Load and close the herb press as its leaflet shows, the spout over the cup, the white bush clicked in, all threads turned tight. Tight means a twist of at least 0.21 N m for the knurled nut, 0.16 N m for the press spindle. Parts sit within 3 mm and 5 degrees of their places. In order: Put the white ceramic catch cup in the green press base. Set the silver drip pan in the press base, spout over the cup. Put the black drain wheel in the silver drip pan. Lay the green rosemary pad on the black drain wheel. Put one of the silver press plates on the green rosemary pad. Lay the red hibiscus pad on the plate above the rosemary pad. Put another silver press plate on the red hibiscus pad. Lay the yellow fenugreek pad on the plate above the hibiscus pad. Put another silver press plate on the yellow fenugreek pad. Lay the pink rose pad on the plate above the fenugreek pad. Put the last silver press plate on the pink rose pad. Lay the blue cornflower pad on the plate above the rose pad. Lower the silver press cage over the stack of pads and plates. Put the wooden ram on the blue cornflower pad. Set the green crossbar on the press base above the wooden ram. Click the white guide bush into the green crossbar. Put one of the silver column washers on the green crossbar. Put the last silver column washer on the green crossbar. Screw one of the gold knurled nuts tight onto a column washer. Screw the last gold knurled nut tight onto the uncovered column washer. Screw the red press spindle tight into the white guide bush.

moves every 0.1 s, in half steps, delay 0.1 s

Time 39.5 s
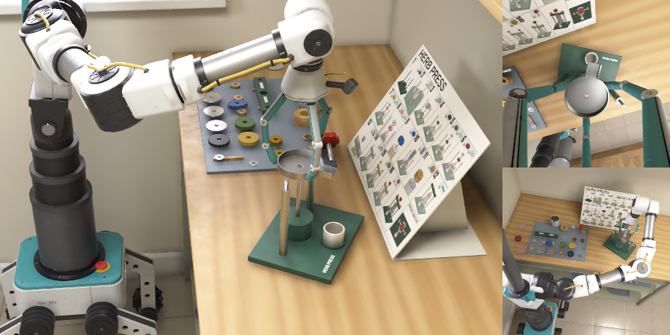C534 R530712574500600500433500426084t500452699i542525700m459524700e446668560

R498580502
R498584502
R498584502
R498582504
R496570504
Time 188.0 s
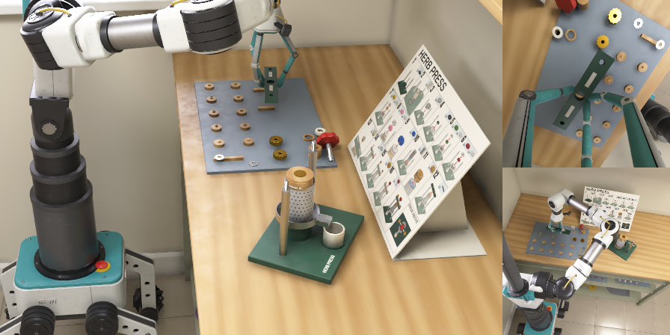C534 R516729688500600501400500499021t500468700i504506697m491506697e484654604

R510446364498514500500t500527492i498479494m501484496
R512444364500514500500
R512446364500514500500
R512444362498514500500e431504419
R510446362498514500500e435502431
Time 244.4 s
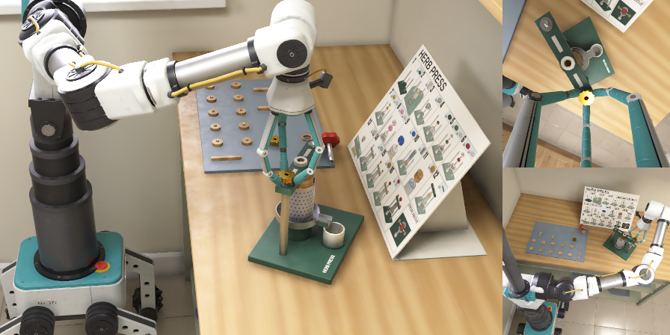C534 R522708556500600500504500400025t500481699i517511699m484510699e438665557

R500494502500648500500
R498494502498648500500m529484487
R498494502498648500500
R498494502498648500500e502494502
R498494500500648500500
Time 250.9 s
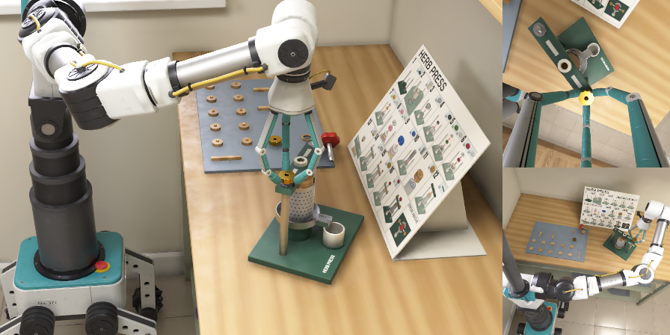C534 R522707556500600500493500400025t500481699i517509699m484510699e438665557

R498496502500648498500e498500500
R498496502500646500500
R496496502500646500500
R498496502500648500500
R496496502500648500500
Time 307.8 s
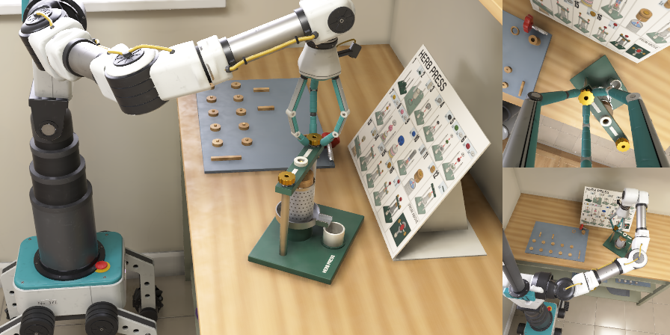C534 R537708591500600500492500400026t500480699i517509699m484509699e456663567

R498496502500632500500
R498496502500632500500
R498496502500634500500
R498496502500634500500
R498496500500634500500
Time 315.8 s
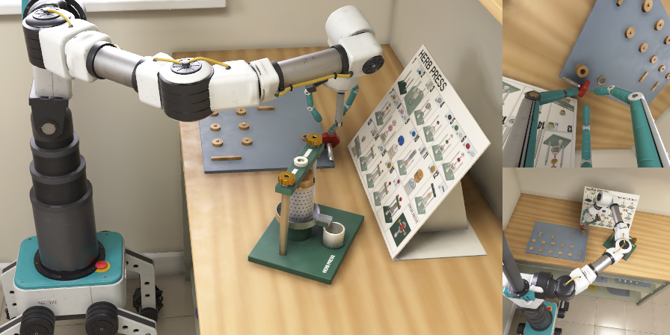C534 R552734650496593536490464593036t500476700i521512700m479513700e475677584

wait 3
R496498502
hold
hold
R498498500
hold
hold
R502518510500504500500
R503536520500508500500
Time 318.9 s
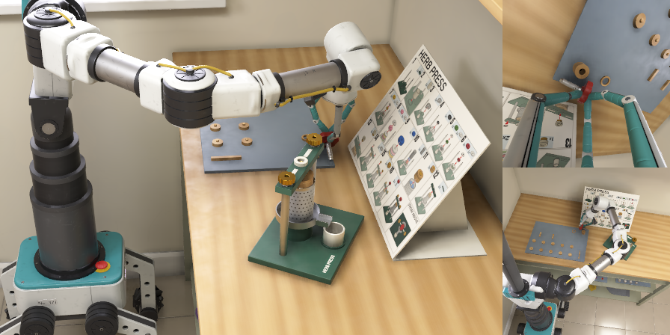C534 R553743654497593537494463593007t500486699i506506697m495506698e476681585

R498482502m510486494
R498458502
R496434502498494494500
R494422504497484486500i493491496m509486494
R494422504493470476500
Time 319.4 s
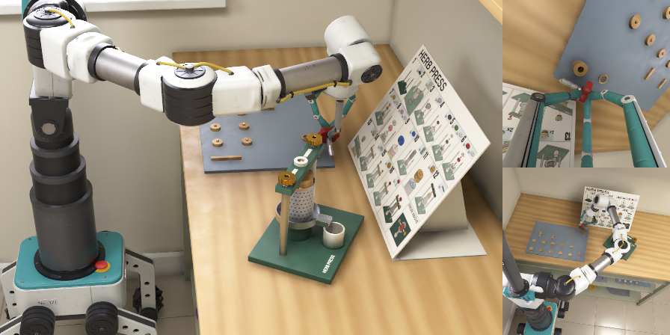C534 R553739654498593537493463593007t500485699i506505697m495505698e476679585

R494430504489458466500
R494438504488450461500i494491496m508485494
R492442504486446459500
R492442502484444459500
R492444500482444459500t500516495i495491497m507485495
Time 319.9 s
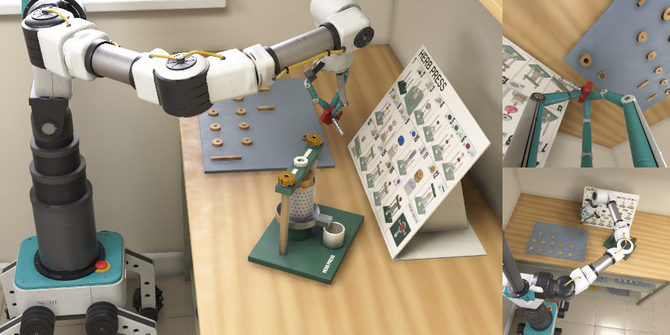C534 R553725654509595531461475588007t500484699i506505697m495504698e474673582

R490444496478444461500i489493495m513491494e477472479
R486446491476444463500
R485448485474444463500
R483454479474444463500
R481458473471444465500i490491495m513488493
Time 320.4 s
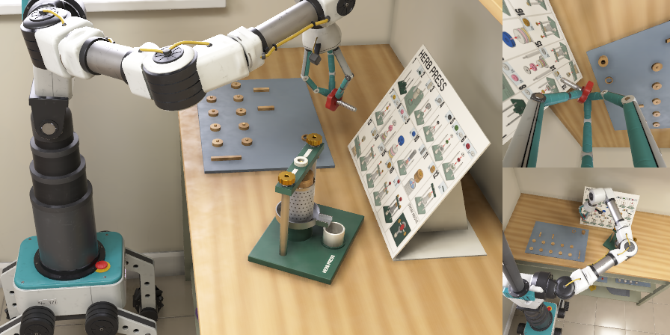C534 R552715652525594523426503567007t500485699i505506697m496506698e470668578

R479462467469444467500
R478468463467446467500
R478474461465446467500
R476478459463446468500
R476480459461448470500
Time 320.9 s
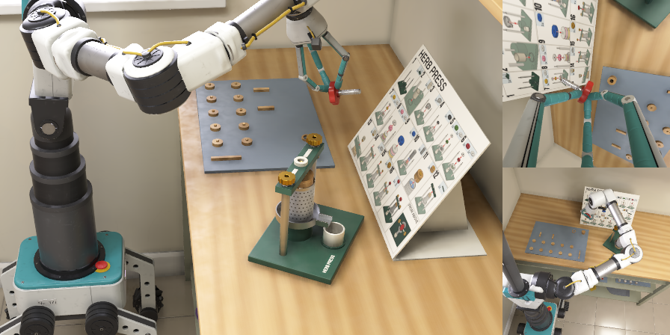C534 R550708645540590516411534530007t500485699i505505697m496506698e462666571

R476480457461448470500
R476480457459450470500
R476482457457450472500
R476482457455452474500
R478484457453452474500i490490495m512487493
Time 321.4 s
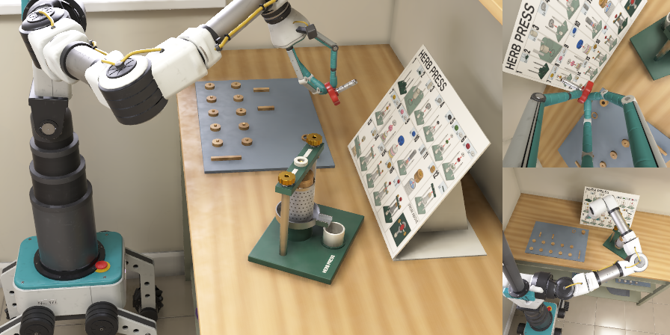C534 R546704635554584508418555485007t500485699i505505697m496506698e452667564

R478482457451454474500
R476482457449454476500
R476482457449456476500
R476484457447456478500
R476484457445458478500
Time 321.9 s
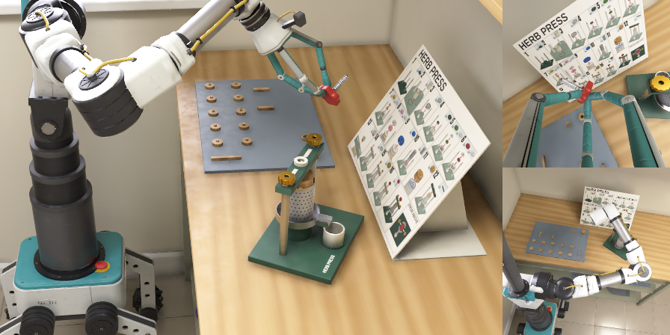C534 R543700625567575501440554441007t500485699i505505697m496505698e442670558

R478482457445460480500
R478482459443462480500
R478484457443464482500
R476484457441464482500
R476484457439466481500
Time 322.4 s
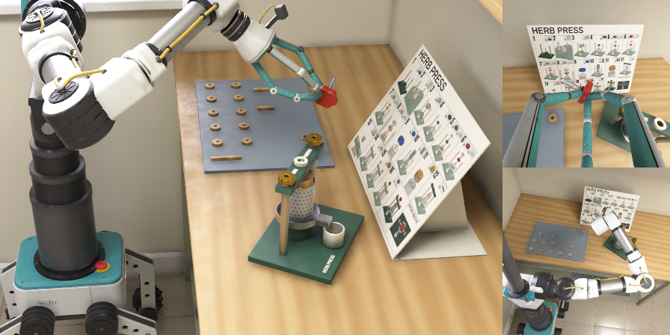C534 R539696614578562494471528409007t500485699i505505697m496505698e427674552

R478484457437468483500
R478484457437470483500
R478484457437472483500
R478484457437474485500e425530485
R478484457435476485500t500515495m511487494e424532489
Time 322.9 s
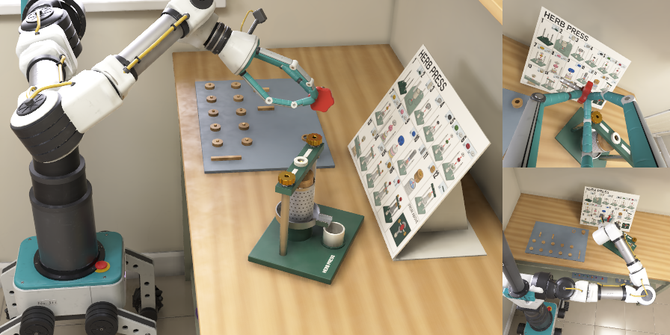C534 R535693605587548488493487401007t500485699i505505697m496505698e414678549

R480484457432476487500e424532491
R480484457432478487500e422532495
R478484457432480487500
R478486457432484487500
R478486457430486487500
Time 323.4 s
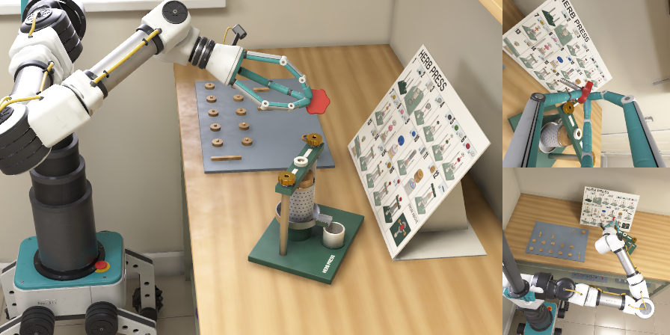C534 R532690596593534484504447415007t500485699i505505697m496505698e403683548

R478484457430488489500
R478484457430490489500e422518507
R480486457428492491500e428514509
R480486457428494491500e427516511
R480486457428494491500
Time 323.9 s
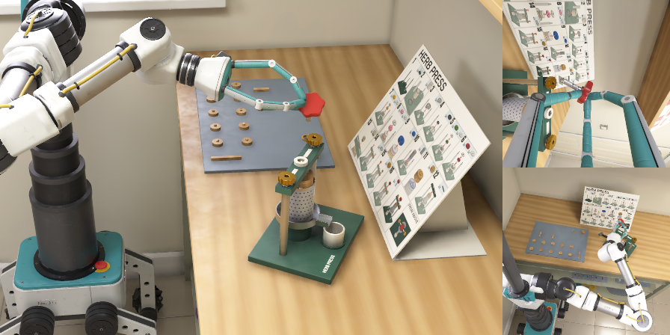C534 R529686586596517479505413451007t500485699i505505697m496505698e388687549

R480490455432496491500
R480498453438500491500
R482514459452500494500e441514516
R487534473m511486494e457534514
R491538488e474542511
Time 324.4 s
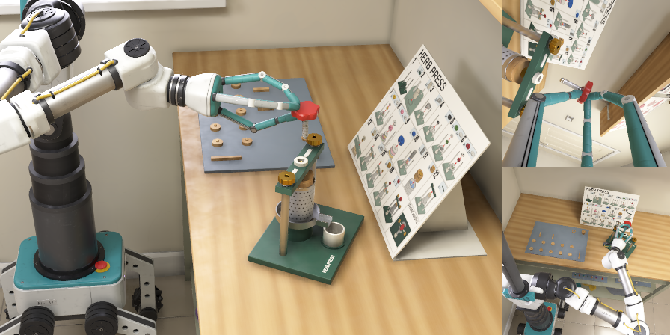C534 R525685576597501477500400497007t500485699i505505697m496505698e374689552

R496526498e486534505
hold
hold
hold
hold
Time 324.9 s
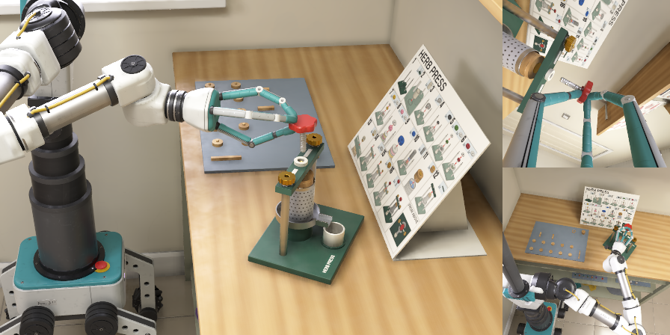C534 R524689575597500477500400500006t500484699i505505697m496505698e373693553

R498498502
R496502502
R496506502e494514506
R496510500502500500500e494520508
R498510500504500500500e492528506
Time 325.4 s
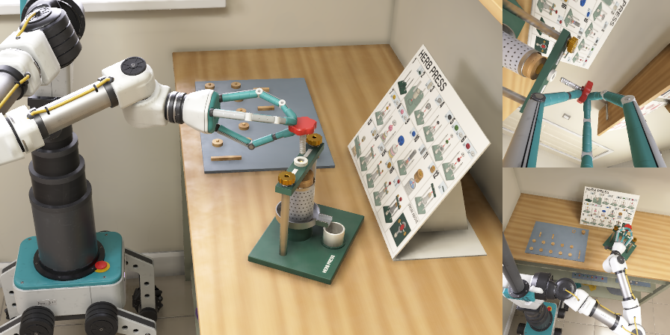C534 R524691575597500477500400499006t500484699i505505697m496505698e372695553

R498510500e492526506
R498510502e496528508
R498510502e494530508
R498510502e492530508
R498510502e496532510
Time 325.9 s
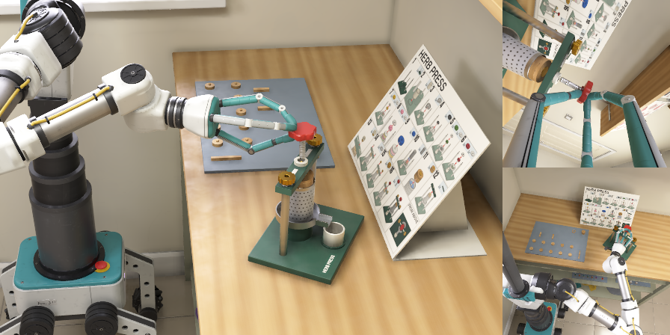C534 R524694574597501477500400498006t500484699i505505697m496505698e372701554

R496512502e492528510
R498512502e492532510
R498514502e494534512
R498510504
R498506504
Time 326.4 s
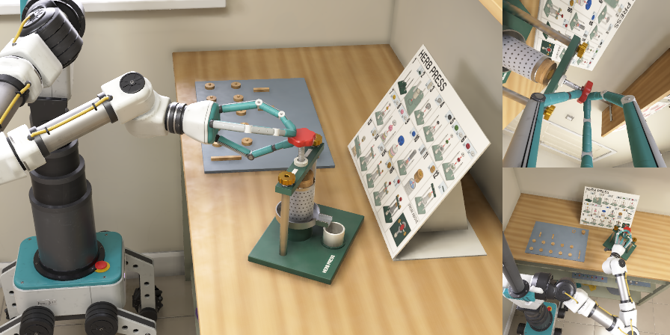C534 R524697574597501477500400498006t500485699i505505697m496505698e372707556

hold
R496496504
hold
hold
hold
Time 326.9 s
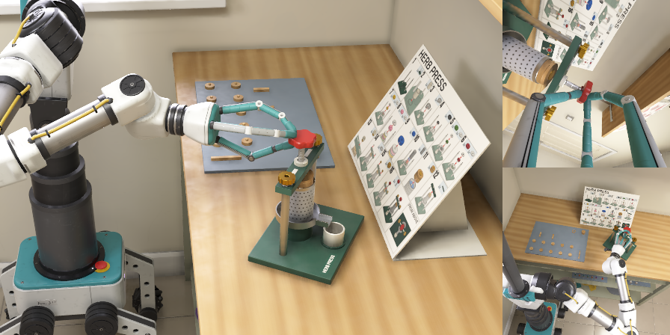C534 R524697574597501477500400498007t500485699i505505697m495505698e372707556

Ri491490495m511485493
hold
Rt500508498i495494498m506492497
Rt500501500i499500500m501499500
Rt500499500i501500500m499500500
Rt500499500i501501500m499501500
Rt500498499i502501499m498500499
Rt500498500i503501500m498501500
Rt500492500i510504501m488505500
Ri512505501m485506500
Rt500496500i510504502m489504501
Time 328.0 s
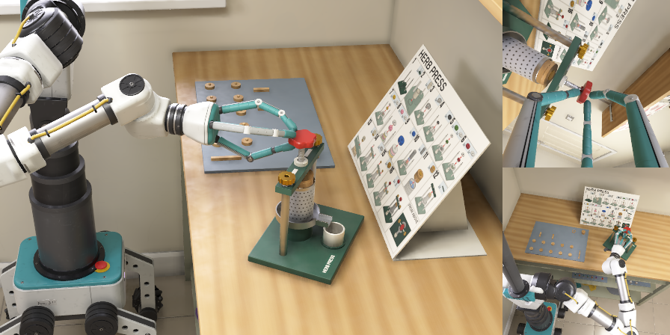C534 R524697574597501477500400498023t500477700i512509698m487509699e371707556

Ri506502501
R488496505
R468494511e469524521
R457488514502500510500t500495500i505503500m495502500e465504515
R470474509509502532500t500490500i510505500m490505500e497444484
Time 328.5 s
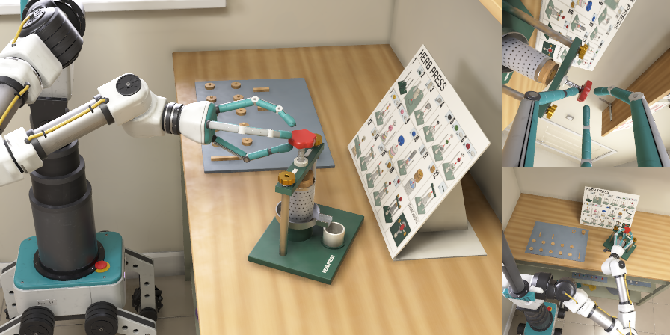C534 R522697575597501477501400498036t500475700i521512699m479512700e370708557

R490462504514502555500t500485500i513508500m486508500e546398460
R508456504517500569500e588386450
R516456505519498575500e622402455
R520456507519498577500t500499500
R522458507519498577500
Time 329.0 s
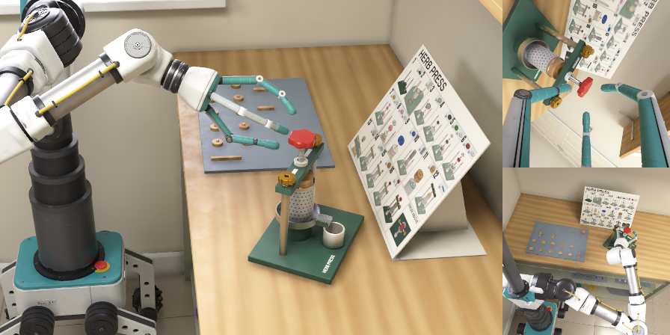C534 R520693574588541477539409488067t500459700i534520699m465520700e380693551

R526460505519498577500
R528464503519498577500
R530468501519498577500
R534472499519500577500
R536476495517500577500e672430555
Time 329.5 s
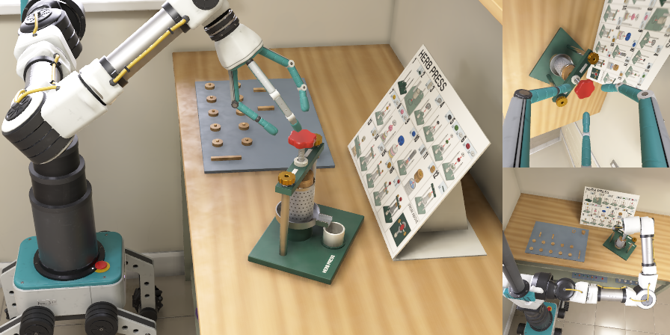C534 R524689574554583487580445478068t500460700i534520699m465520700e415677549

R534482497515500573500e652428562
R530488497513500563500e616422561
R524490499510500552500e582414557
R518490495508502544500e560406557
R512490495505502530500e536426544
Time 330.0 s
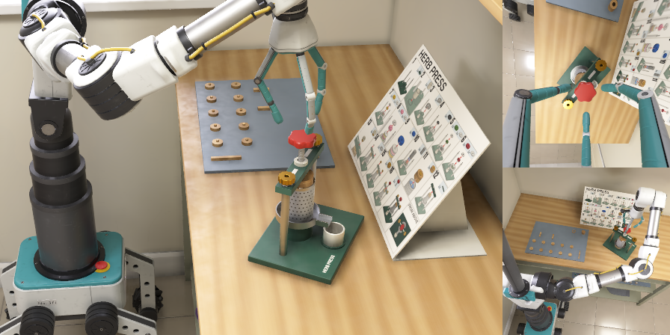C534 R529688574507600499597493476068t500460700i534520699m465520700e446658563

hold
R498494496
R496496498
hold
hold
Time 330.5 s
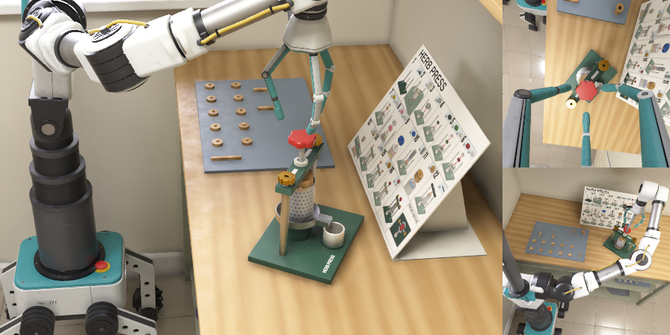C534 R530687573500600500597500475068t500460700i534520699m465520700e449652566

R498520502500502500500
R498540502500504500500
R498554502500506500500
R496550502t500503500i498498500m503498500
R496534502500504500500t500505500i496497500m505497500
R496516504500504500500t500505500
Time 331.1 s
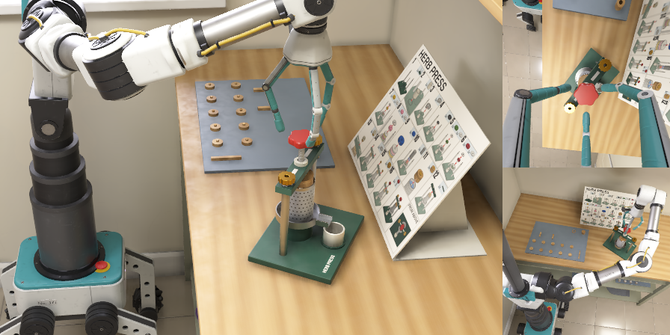C534 R530695573500600500596500472065t500461700i534520699m466520700e447656563

Rt500505500i496498500m505497500
Rt500505500i496498500m505497500
Rt500505500i496498500m505497500
Rt500505500i496498500m505497500
Rt500505500i496498500m501500499
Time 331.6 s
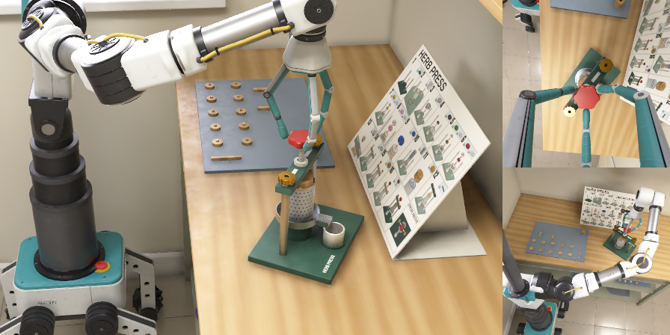C534 R530697573500600500596500471051t500469700i528516699m472516700e447657563

Rt500503499m505497498
R498498502500524500500t500510497i487492497m515491496
R498498502500568500500t500517495i478487493m524486493
R498498502500608500500t500520494i475486491m526484491
R498498504500632500500e498500500
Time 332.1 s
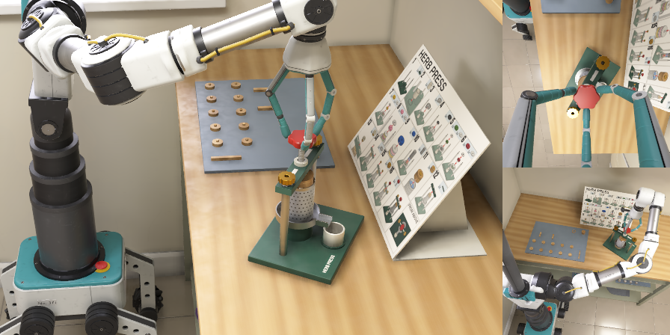C534 R529697573500600500588500452046t500472699i527515699m475515699e447657563

R498498502500640500500i475487492m524485492
R498498502500644500500t500518495
R498498502500644500500
R498498502498644500500
R496498502498646500500e498498500
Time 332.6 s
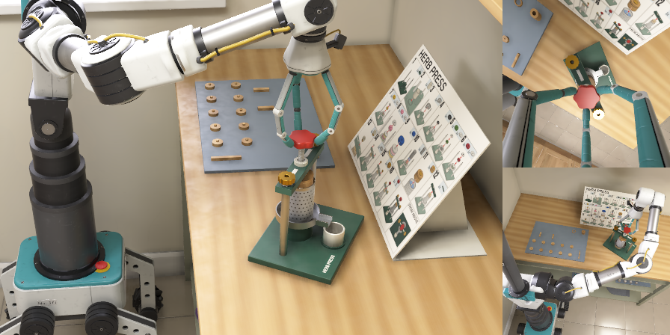C534 R530697574500600500508500400045t500472699i526515699m475515699e447657563

R496498502500646500500
R496498502500646500500
R496498502500644500500
R496498502500644500500
R496498502500644500500e498498500
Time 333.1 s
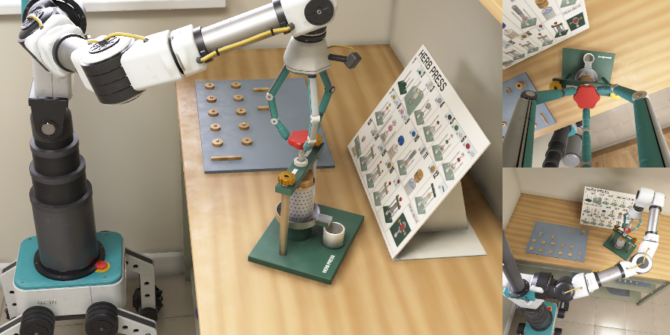C534 R530697574500600500420500440045t500472699i526514699m475515699e447657563

R496498502500646500500
R496498502498646500500i474488492
R496498502498646500500
R496498502500644500500
R496498502500644500500
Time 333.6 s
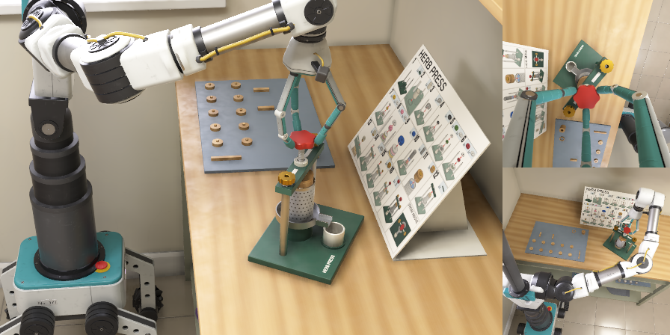C534 R530697573500600500407500537045t500471699i526515699m475514699e446656563

R496498502500644500500e502496502
R496498502500646500500
R496498504500646500500
R496498504500646500500
R496498504500644500500
